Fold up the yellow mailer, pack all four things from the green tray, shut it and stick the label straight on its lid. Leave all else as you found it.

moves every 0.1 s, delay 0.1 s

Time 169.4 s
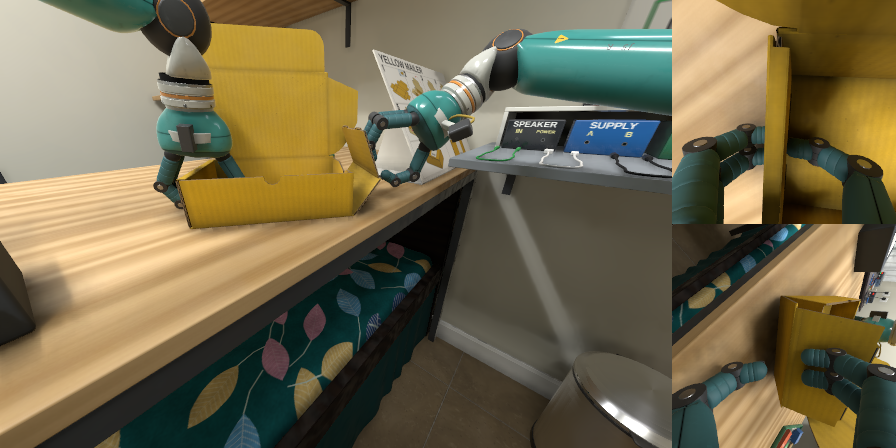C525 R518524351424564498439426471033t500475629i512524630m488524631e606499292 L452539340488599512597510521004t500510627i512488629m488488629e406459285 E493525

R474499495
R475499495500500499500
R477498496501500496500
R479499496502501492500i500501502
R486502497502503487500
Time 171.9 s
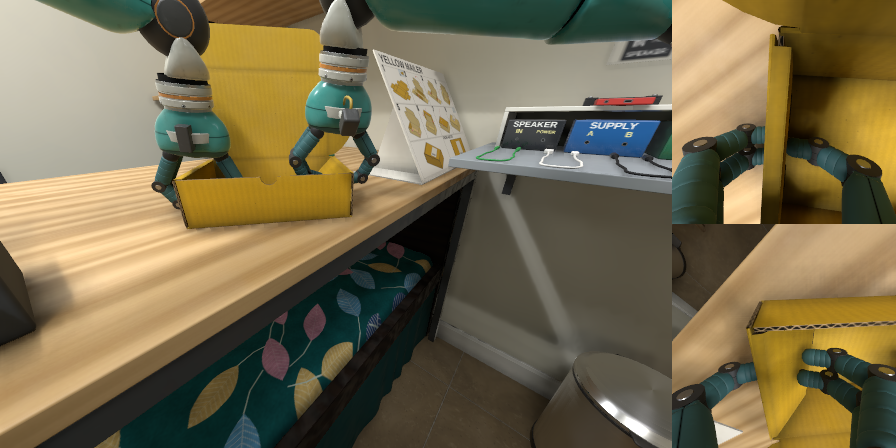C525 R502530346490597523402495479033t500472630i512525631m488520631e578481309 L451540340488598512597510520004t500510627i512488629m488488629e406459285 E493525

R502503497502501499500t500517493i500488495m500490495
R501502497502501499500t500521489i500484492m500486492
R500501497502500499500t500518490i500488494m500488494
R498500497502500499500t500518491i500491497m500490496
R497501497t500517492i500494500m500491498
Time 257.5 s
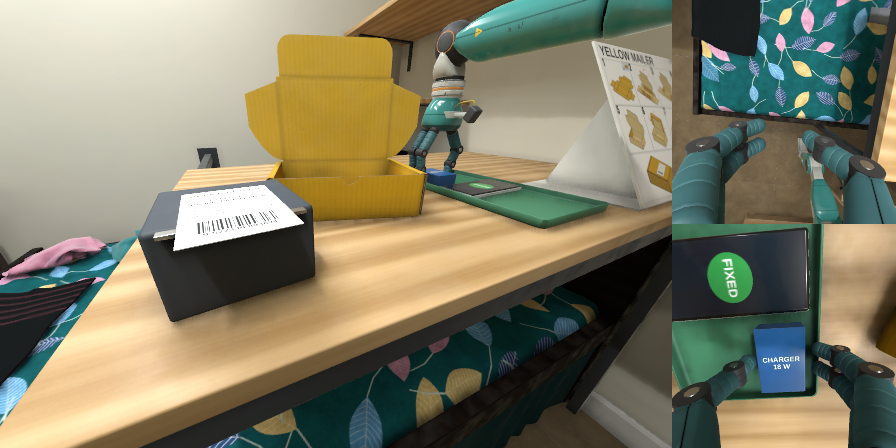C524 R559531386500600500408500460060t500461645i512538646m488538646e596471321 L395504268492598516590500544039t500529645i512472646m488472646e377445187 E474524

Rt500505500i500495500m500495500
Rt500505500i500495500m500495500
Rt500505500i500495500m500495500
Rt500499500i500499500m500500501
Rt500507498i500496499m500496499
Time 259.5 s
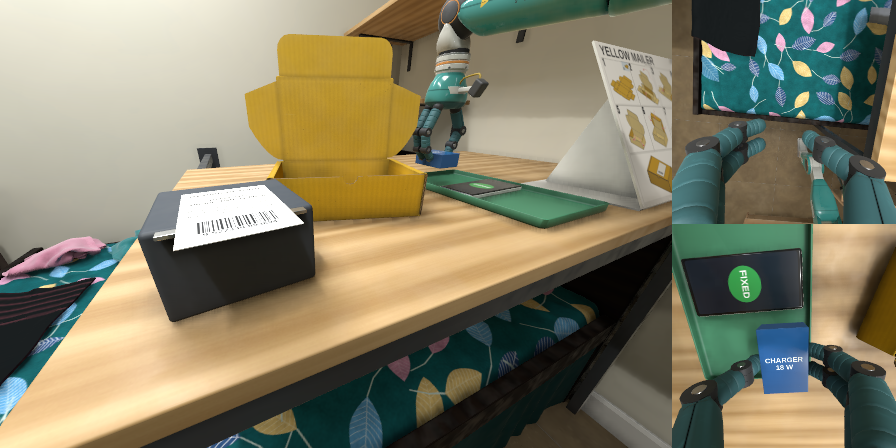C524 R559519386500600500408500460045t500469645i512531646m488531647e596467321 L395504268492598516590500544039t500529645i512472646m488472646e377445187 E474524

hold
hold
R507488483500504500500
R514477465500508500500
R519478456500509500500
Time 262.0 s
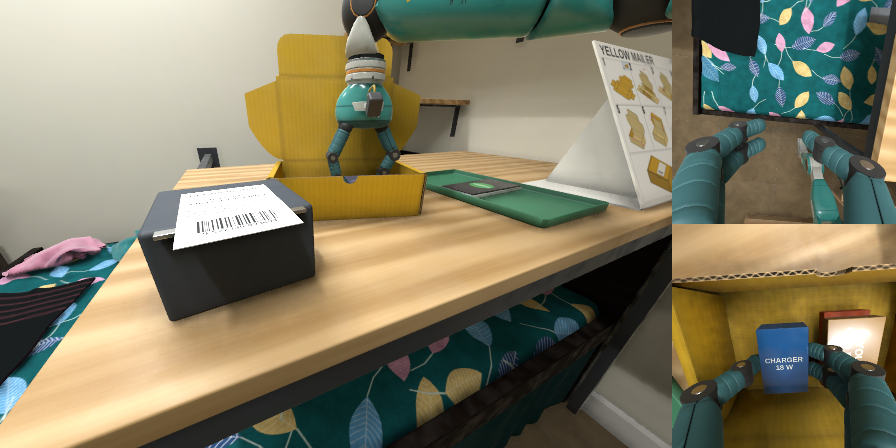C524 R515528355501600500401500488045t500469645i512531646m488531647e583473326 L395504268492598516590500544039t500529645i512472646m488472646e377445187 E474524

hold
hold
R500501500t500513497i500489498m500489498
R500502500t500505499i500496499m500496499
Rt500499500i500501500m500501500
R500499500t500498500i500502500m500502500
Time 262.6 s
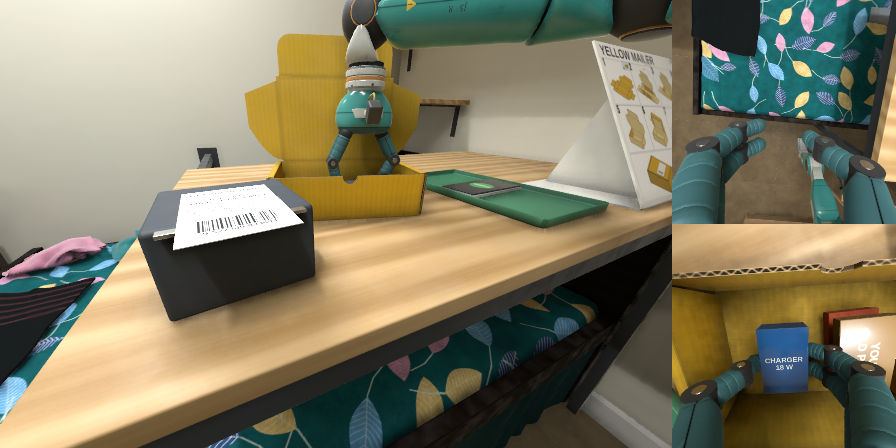C524 R515531355500600500401500488045t500469645i512531647m488531647e583474326 L395504268492598516590500544039t500529645i512472646m488472646e377445187 E474524

R500491500t500497500i500503500m500503500
R500481500t500497500i500504500m500504500
R500469500t500497500i500503500m500503500
R500460501
R500455501
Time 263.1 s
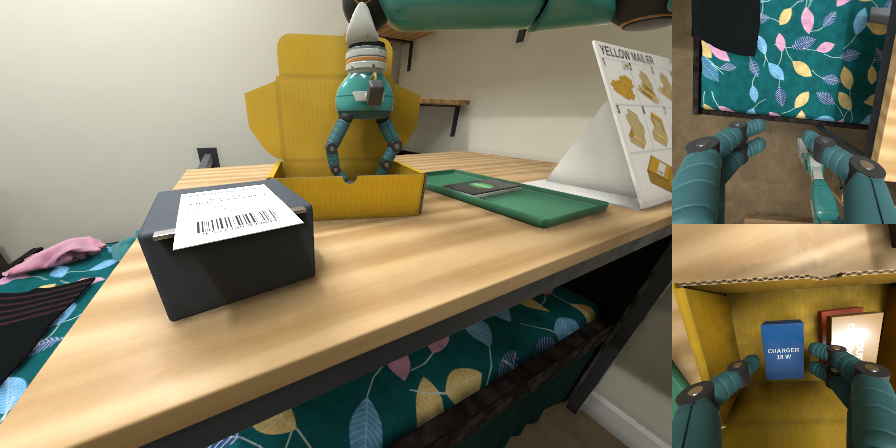C524 R515523355500600500401500487054t500465645i512535647m488535647e583471326 L395504268492598516590500544039t500529645i512472646m488472646e377445187 E474524

R500457500500500500500
R500474500
R500492500
hold
hold
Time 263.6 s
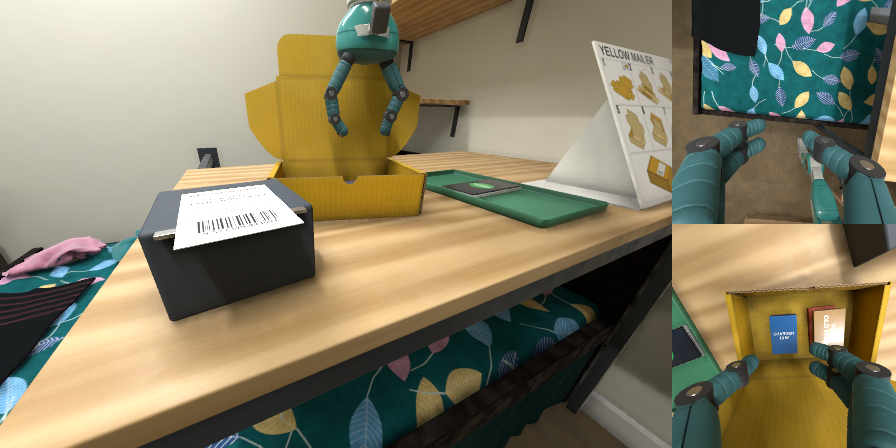C524 R515506355500600500401500487055t500464645i512536647m488536647e582464326 L395504268492598516590500544039t500529645i512472646m488472646e377445187 E474524

R510500500500492500500t500496500i500504500m500504500
R520500500500484500500t500487500i500513500m500512500
R524501500500481500500t500487500i500513500m500513500
R524501500500481500500t500490500
R524501499500481500500
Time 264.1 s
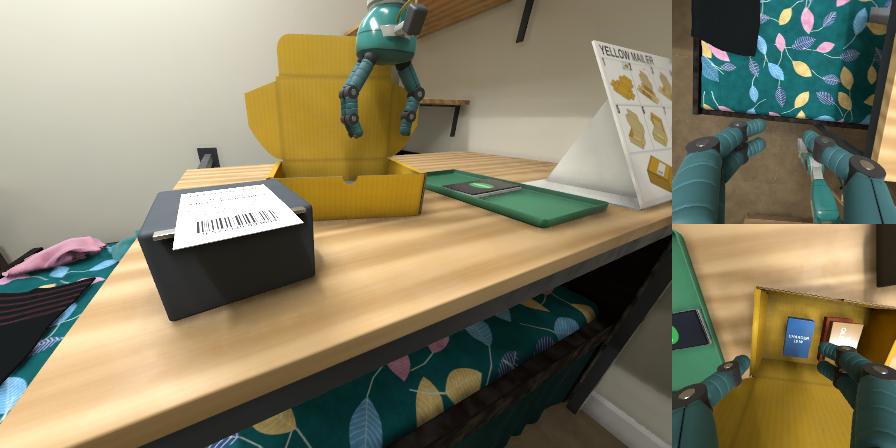C524 R523506355500600500406500465078t500452646i512547647m488546647e588464324 L395504268492598516590500544039t500529645i512472646m488472646e377445187 E474524

R524501499500481500500
R524501500500482500500
R524500500500482500500
R524501500500481500500
R523501500499481500500
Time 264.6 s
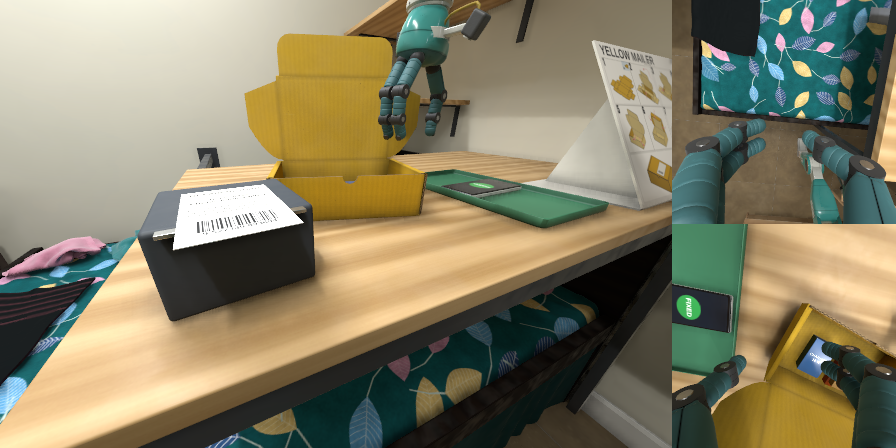C524 R536507355500600501425500434083t500450646i512549647m488549647e599462319 L395504268492598516590500544039t500529645i512472646m488472646e377445187 E474524

R523501500499482500500
R524501501500482500500
R523502502500481500500
R522504503500481500500
R522505505500481500500
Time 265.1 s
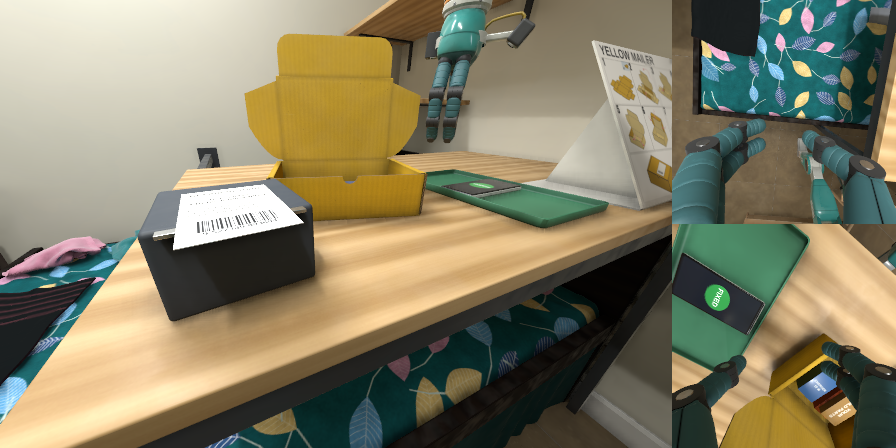C524 R549508355500600500453500412083t500450646i512549647m488549647e608460312 L395504268492598516590500544039t500529645i512472646m488472646e377445187 E474524

R521505506500481500500
R521505507500482500500
R520507509500482500500
R520508510500481500500
R519509511500481500500
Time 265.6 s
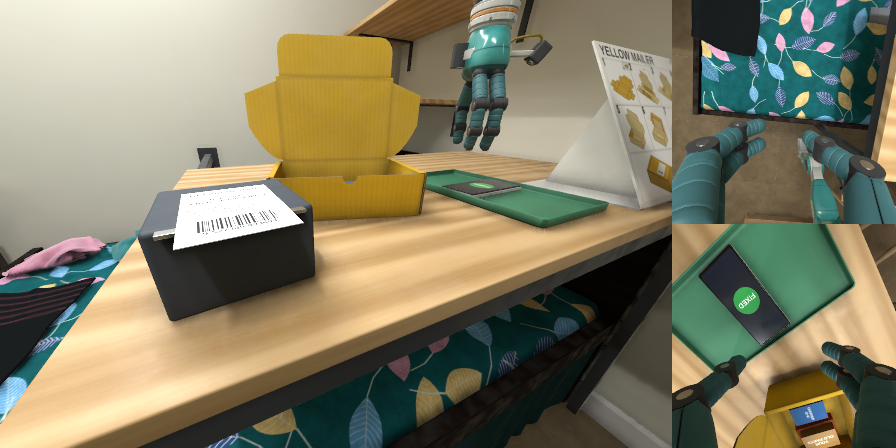C524 R561511359500600500487500401083t500449646i512549647m488549647e614458308 L395504268492598516590500544039t500529645i512472646m488472646e377445187 E474524

R518510513501481500500
R518511513501481500500
R518511514500482500500
R518511514500482499500e498501502
R518511514500481499500
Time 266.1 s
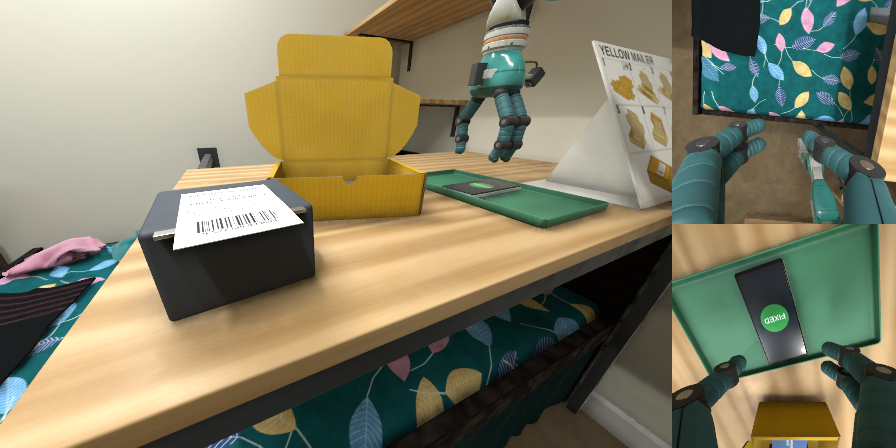C524 R571517367500600500523500403083t500449646i512549647m488549647e615459306 L395504268492598516590500544039t500529645i512472646m488472646e377445187 E474524

R516509513501482500500
R510507508500489500500
hold
hold
hold
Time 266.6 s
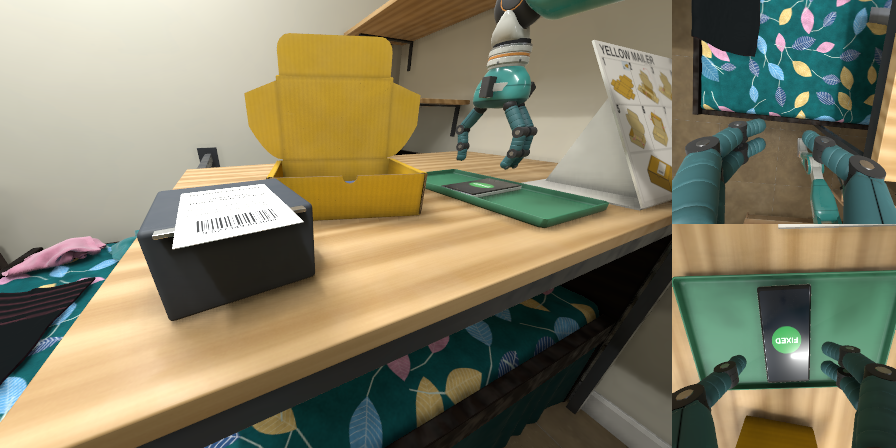C524 R577520371500600500543499410083t500449646i512549647m488549647e614460307 L395504268492598516590500544039t500529645i512472646m488472646e377445187 E474524

R505513499501499500500
R509526498
R507526498500499500500
R503519500
R501516500
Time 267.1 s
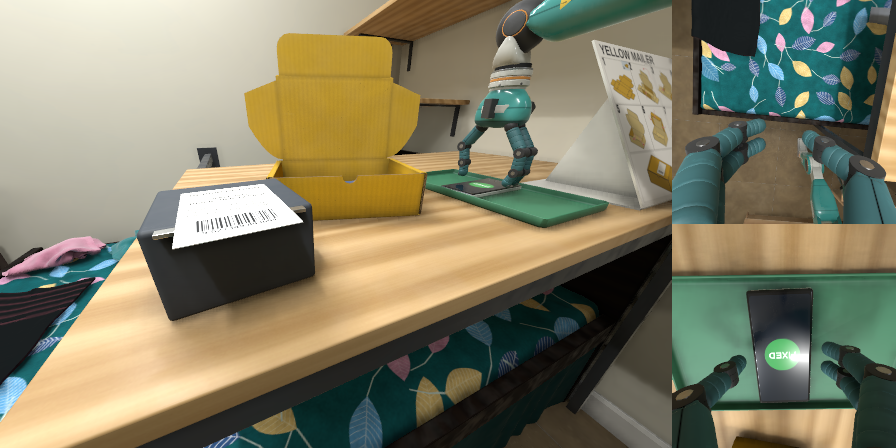C524 R579529371500600500544500410083t500449646i512549647m488549647e616462306 L395504268492598516590500544039t500529645i512472646m488472646e377445187 E474524

R501513500
R500508499
hold
hold
Rt500507500i500495500m500495500
R500502500
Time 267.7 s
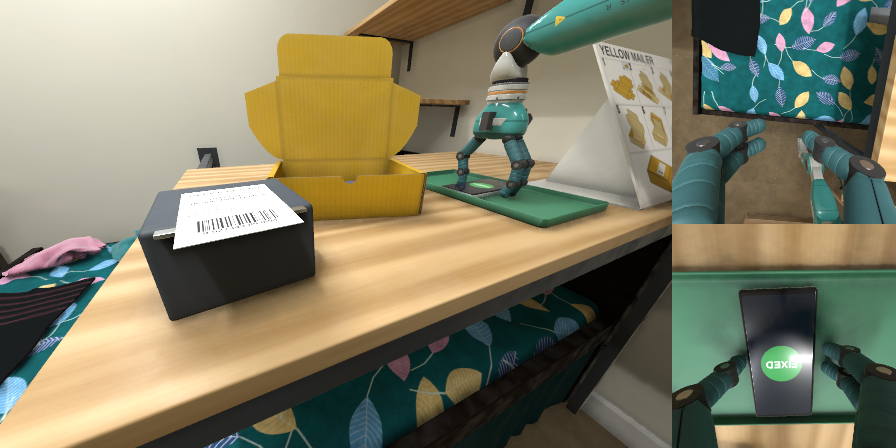C524 R580534371501600500544500410082t500450646i512549646m488549646e616463307 L395504268492598516590500544039t500529645i512472646m488472646e377445187 E474524

Ri500495500
Rt500499500i500495500m500494500
Rt500497500i500495500
Ri500495500m500494500
Ri500495500m500495500
Ri500495500m500495500
Ri500495500m500495500
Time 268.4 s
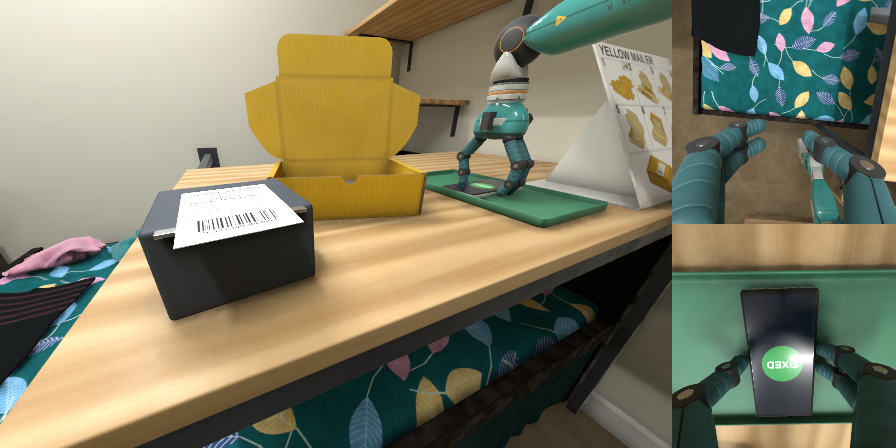C524 R580533371501600500544500410074t500452645i512542646m488542646e616463307 L395504268492598516590500544039t500529645i512472646m488472646e377445188 E474524

Ri500495500m500495500
Ri500500501
Rm500495500
Rt500508500i500495500
Rt500516499i500489499m500492499
Rt500522498i500484498m500487499
Rt500520498m500486498
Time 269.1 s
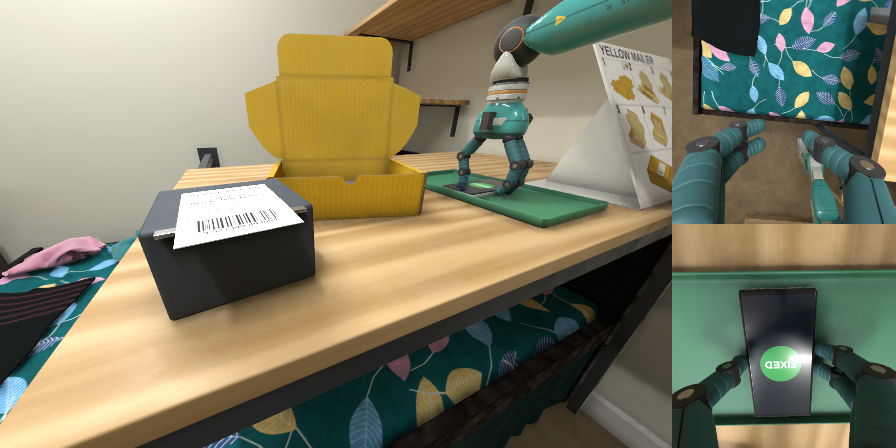C524 R580533371501600500544500410070t500453645i512540646m488539646e616463307 L395504268492598516590500544039t500529645i512472646m488472646e377445187 E474524

Ri500484498m500484498
Rt500519498
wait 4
R500500501
R500496501
R499491501
R499484500
R500478499
R500473500
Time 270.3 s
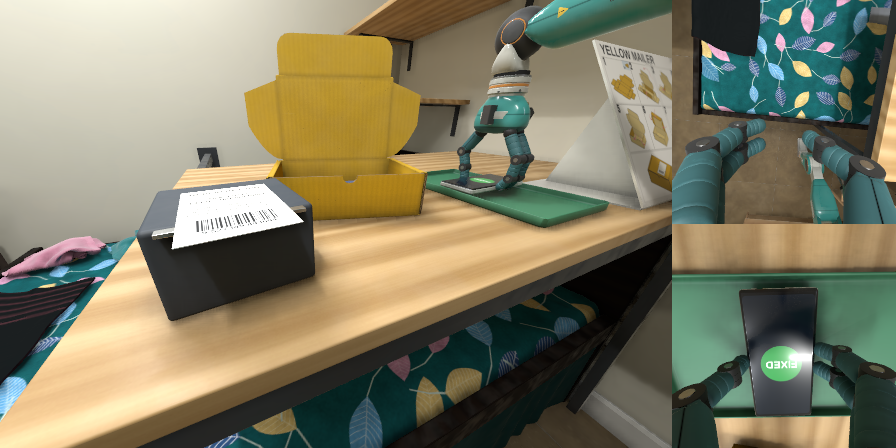C524 R579530371500600500544500410069t500454645i512540646m488539646e616462306 L395504268492598516590500544039t500529645i512472646m488472646e377445187 E474524

R500477500
R500489500
hold
hold
hold
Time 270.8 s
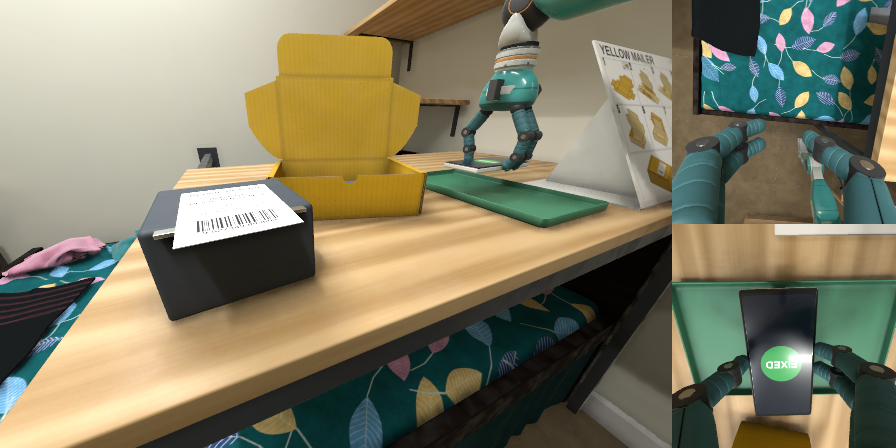C524 R580521371500600500544500410069t500454645i512540646m488539646e616460306 L395504268492598516590500544039t500529645i512472646m488472646e377445187 E474524

R487483491500505500500
R474468482500511500500
R466469475500514500500
R461479472500515500500
R457487474499514500500
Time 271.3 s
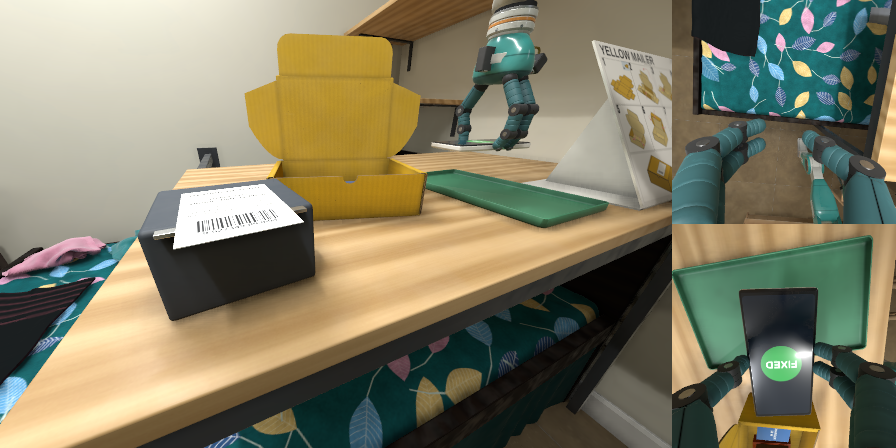C524 R568510362500600501528501404069t500454645i512540646m488539646e616457305 L395504268492598516590500544039t500529645i512472646m488472646e377445187 E474524

R454491478499512501500e485502514
R450494484500508501500
R448495490500504500500
R447497494
R447497496
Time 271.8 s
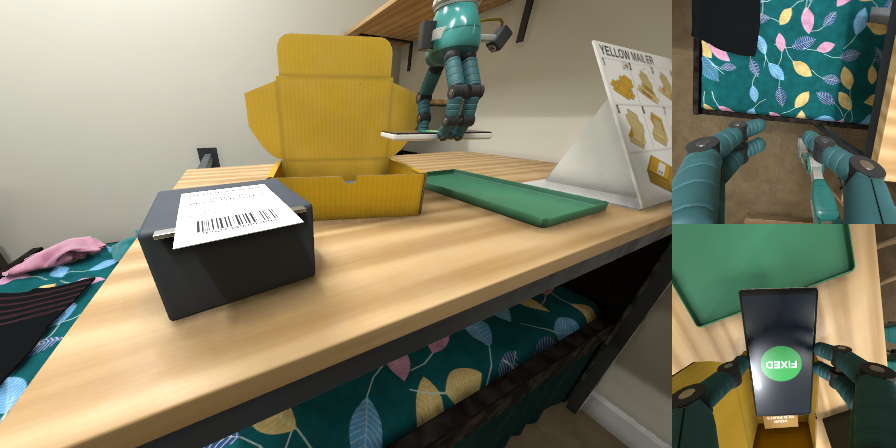C524 R541507353501600500513500401069t500454645i512540646m488539646e606460314 L395504268492598516590500544039t500529645i512472646m488472646e377445187 E474524

R447497496
R448497496
R450502497
R456510497
R471524498
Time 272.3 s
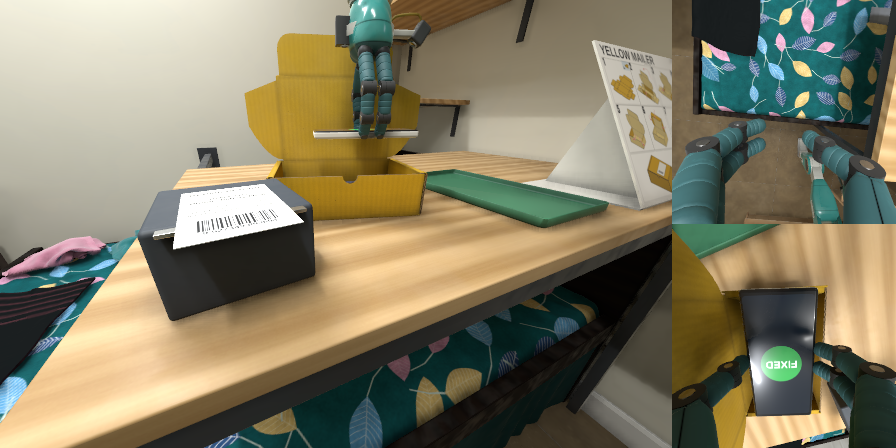C524 R512507351501600500513500401069t500454645i512540646m488539646e583465326 L395504268492598516590500544039t500529645i512472646m488472646e377445187 E474524

R487534499
R498533499500500501500
R501526499
R500519499
R499513500
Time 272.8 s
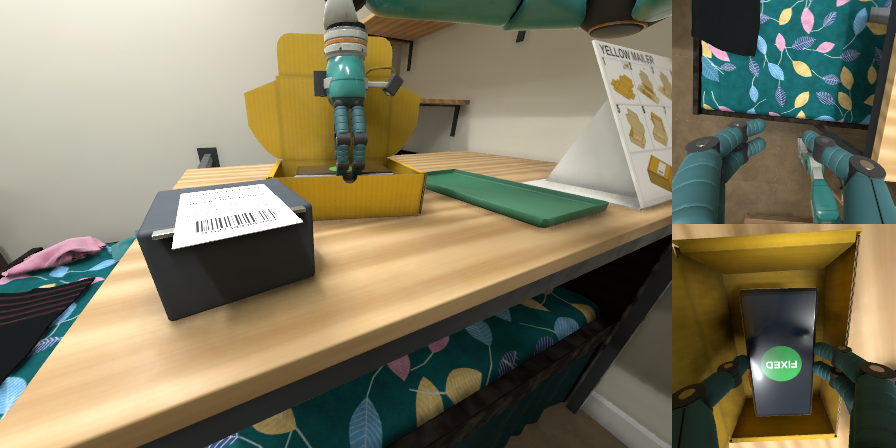C524 R507522350500600500513500401069t500454645i512540646m488539646e577473328 L395504268492598516590500544039t500529645i512472646m488472646e377445187 E474524

R500507500
hold
hold
hold
R500501500t500510499i500492499m500492499
R500502500t500499500i500499500m500499500
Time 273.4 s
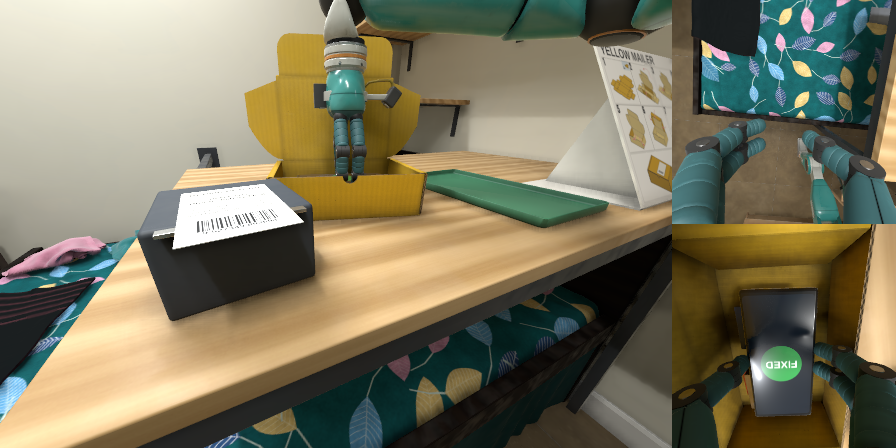C524 R507525350500600500513500401069t500454645i512540646m488539646e577475328 L395504268492598516590500544039t500529645i512472646m488472646e377445187 E474524

Rt500499500i500502500m500502500
R500500500t500498500i500503500m500503500
R500494500t500497500i500504500m500504500
R500486500t500496500i500504500m500504500
R500476500t500498500i500504500
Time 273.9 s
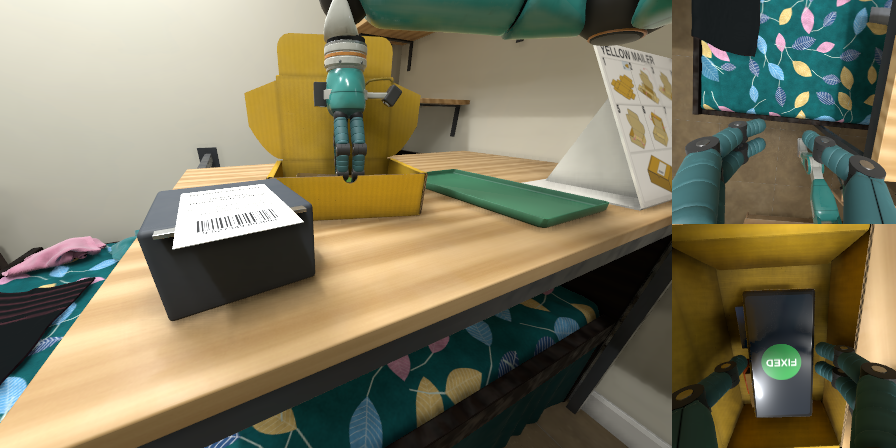C524 R507524350500600500513500401076t500450645i512543646m488543646e577474328 L395504268492598516590500544039t500529645i512472646m488472646e377445187 E474524

R500468500t500501500i500504500m500505500
R500464500t500502500
R500465500t500502500
R500478500
Ri500501500
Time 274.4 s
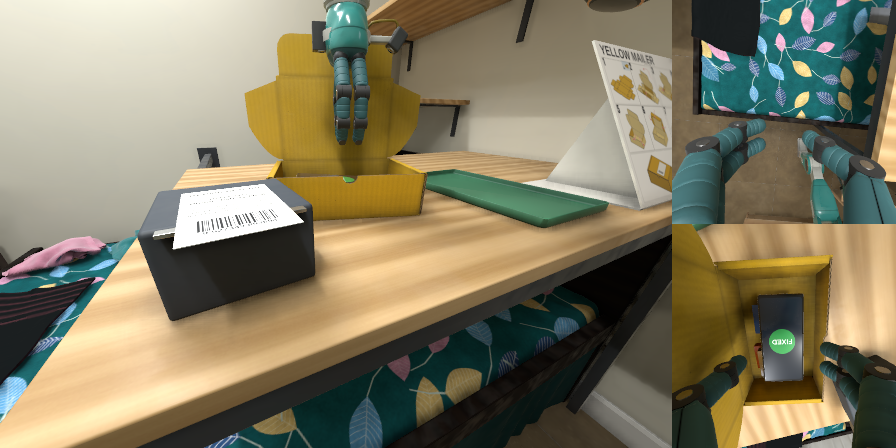C524 R507507350500600500513500401080t500450645i512547646m488548646e576467328 L395504268492598516590500544039t500529645i512472646m488472646e377445187 E474524

hold
hold
R520501495t500505500i500495500m500495500
R540502490t500512500i500488500m500487500
R547502488i500488500e547490483
R546503487500499500500t500509500i500488500m500488500e545489480
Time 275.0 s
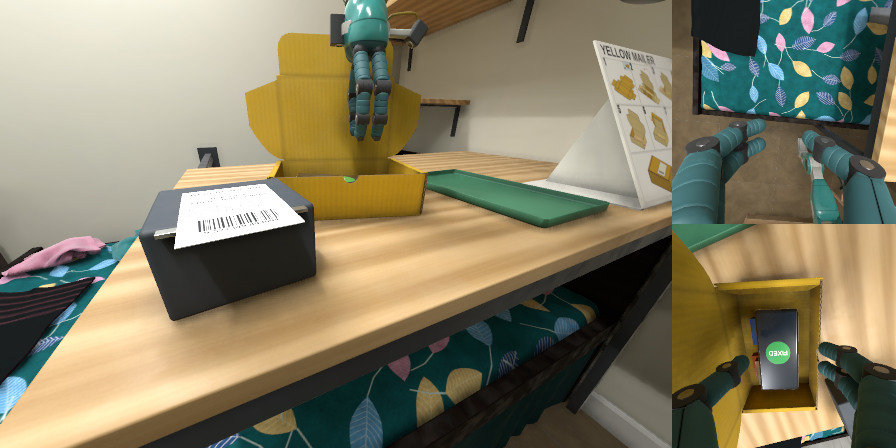C524 R513506349500600500513500401076t500453645i512545646m488546646e585466326 L395504268493598516590500544039t500529645i512472646m488472646e377445187 E474524

R546505487500498500500t500511500i500488500m500488500
R545507487500497500500t500511500i500488500m500488500
R545507487501495500500t500512500i500488500m500488500
R545508487501494500500t500512500i500489500m500490500
R545509487501494500500t500504499i500497499m500497499
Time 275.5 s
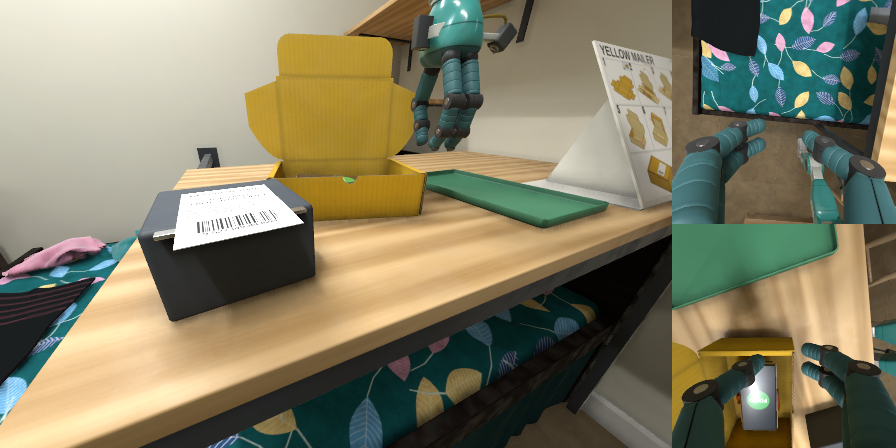C524 R538509342500600501517501401039t500470645i512527647m488527646e610459311 L395504268492598516590500544039t500529645i512472646m488472646e377445187 E474524

R545510487501493500500t500514496i500489497m500490497
R545510487501492501500t500502500i500499500m500499500
R544510487501493501500t500512496i500491498m500492498
R544510487501493500500t500497502i500502502m500501502
R545511487501493500500t500505499i500496499m500497499e508473458
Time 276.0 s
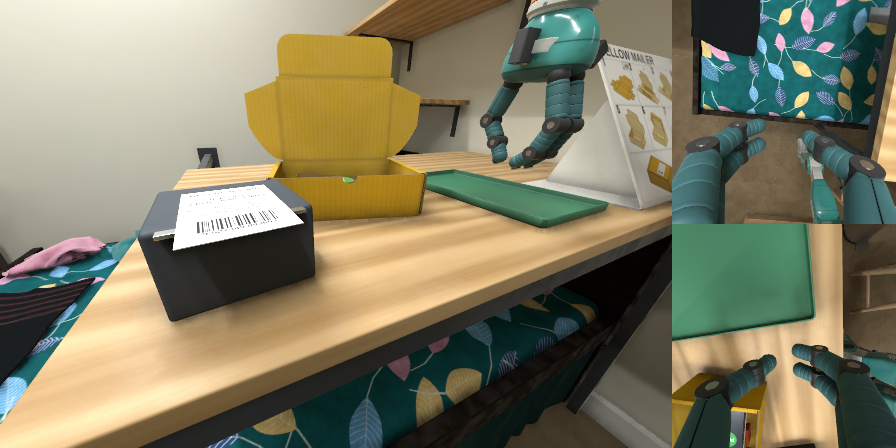C524 R566515334498600504531505405015t500484644i512516645m488517645e625442287 L395504268492598516590500544039t500529645i512472646m488472646e377445187 E474524

R545511487501493501500t500494503i500504502m500503502e505478460
R541509488502493501500i500503501e503482465
R525505493501495500500
R508502498
R501501500
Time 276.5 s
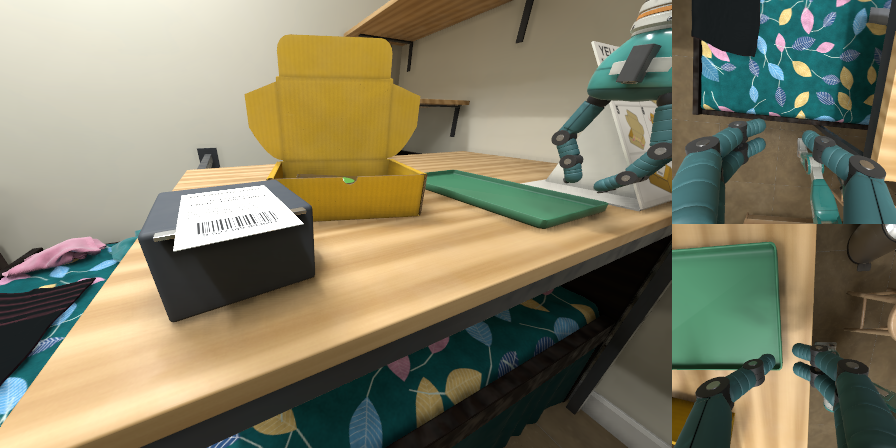C524 R587521328497600507542508410019t500481646i512517647m488517647e627431268 L395504268492598516590500544039t500529645i512472646m488472646e377445187 E474524

hold
R499502500
R496514501500501500500
R493525502500502500500
R494525501
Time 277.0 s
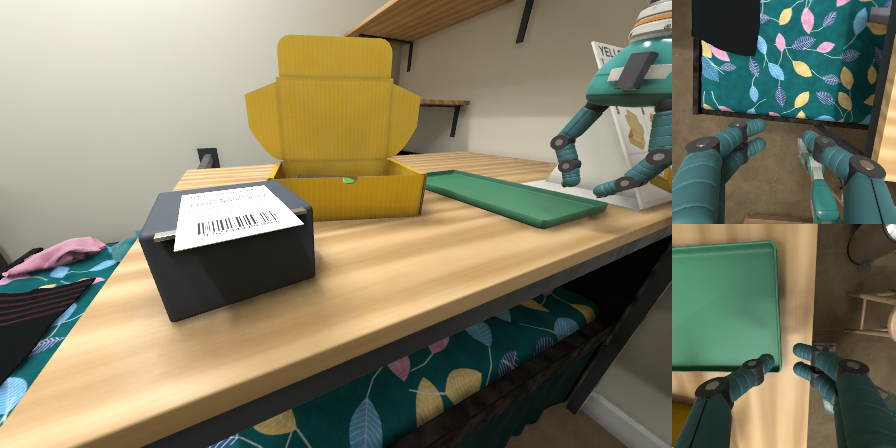C524 R587523328497600506542507410020t500481646i512518647m488518647e627432270 L395504268492598516590500544039t500529645i512472646m488472646e377445187 E474524

R497520500
R500516500
R500514500
R500508500
hold
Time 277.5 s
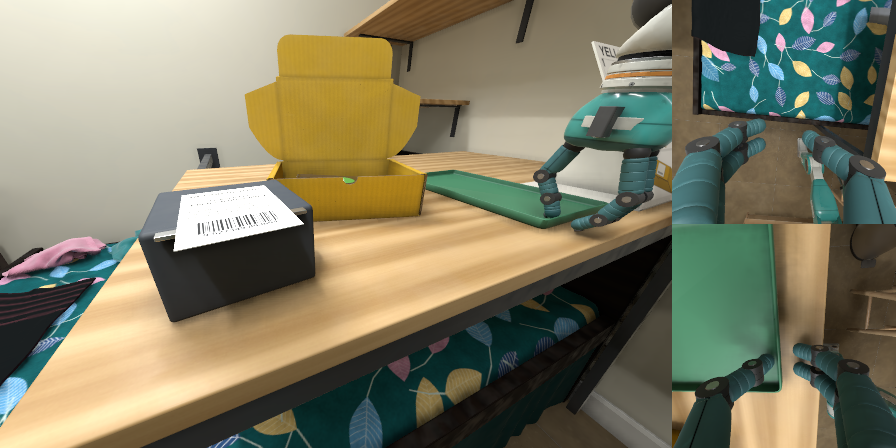C524 R585534329497600507541507409019t500481645i512518647m488518647e627436277 L395504268492598516590500544039t500529645i512472646m488472646e377445187 E474524

hold
R500501500t500504500i500495500m500495500
R500500501
Rt500505500i500495500m500494500
Rt500505500i500495500m500494500
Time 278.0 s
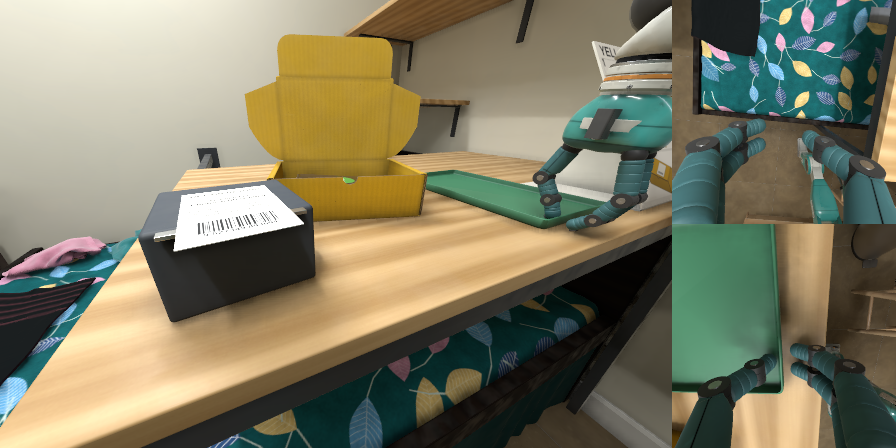C524 R585534329497600507541507409013t500484645i512514647m488514647e627436277 L395504268492598516590500544039t500529645i512472646m488472646e377445187 E474524

Rt500505500i500495500m500494500
Rt500505500i500495500m500494500
Rt500505500i500494500m500494500
R499501501t500501500i500497500m500498500
R498501511t500503498i500498498m500497498
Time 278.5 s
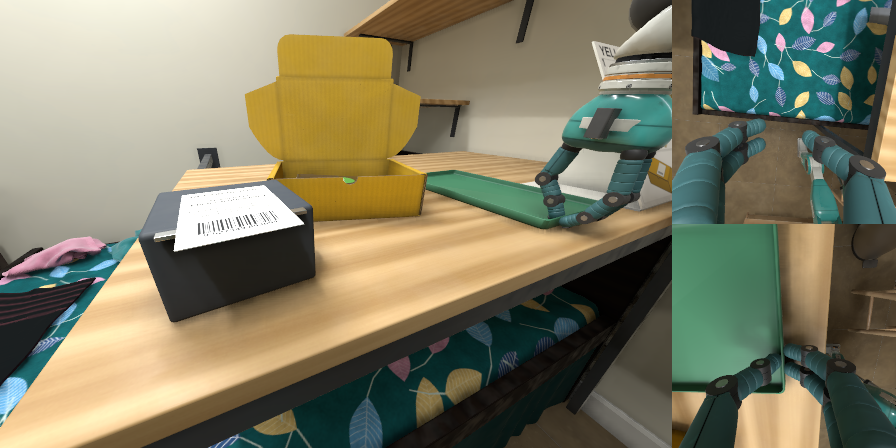C524 R585534329497600507541508409001t500489646i512507647m488507648e627436277 L395504268492598516590500544039t500529645i512472646m488472646e377445187 E474524

R497501522500500500500t500506497i500496497m500495497
R496501528501500500500t500508496i500494497m500493496
R494501529t500507497i500495498
R492501530502500501500i500494498m500493497
R490500531
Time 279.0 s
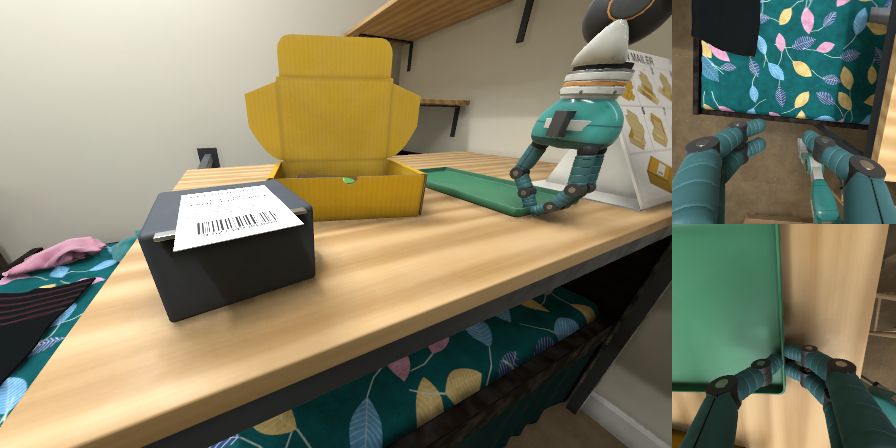C524 R582534342497600508541508409000t500491644i512507646m488507646e626442284 L395504268492598516590500544039t500529645i512472646m488472646e377445187 E474524

R488500532502501500500i500495498
R486500533
R486500532502501501500
R487500532
R487500532502500501500
